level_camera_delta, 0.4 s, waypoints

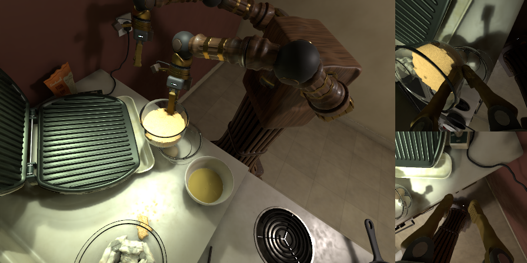R -145 535 671, -12 95 -28, -19 26 95, 34. L 6 532 439, -8 92 -38, 21 39 89, 5. Camera 1595, 15 82 55, 98 -18 0

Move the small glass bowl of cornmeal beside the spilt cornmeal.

R500500501 L472508627499527500496
